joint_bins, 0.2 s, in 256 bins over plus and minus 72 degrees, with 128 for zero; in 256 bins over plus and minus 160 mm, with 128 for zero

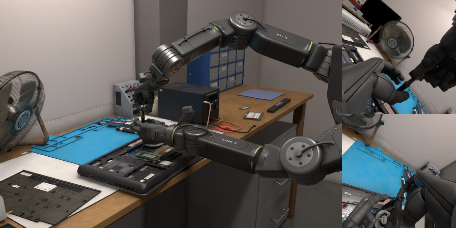R joints 115 21 -130 69 84 -79 107, 663 -244 136, 5 -2 -100, 47 -88 4, 2, tips 12 28 89, 15 48 91, 5 38 53, -9 36 47, -18 35 43. L joints 55 -12 -57 48 -45 -9 174, 662 -234 110, 23 -97 1, -97 -23 0, 23, tips 13 -22 105, 20 -57 106, 5 -57 105, -8 -34 55, -18 -33 50. Torso joints 564. Camera 730 846 450, -14 -95 -28, -99 14 0

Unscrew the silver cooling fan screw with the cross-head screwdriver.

128 127 127 128 129 128 128 0 128 128 128 128 128 128 128 128 128 128 128 128 128 128 128 128 128 128 128 128 128 128 73 128 128 128 128 128 128 128 128 128 128 128 128 128 128 128 128
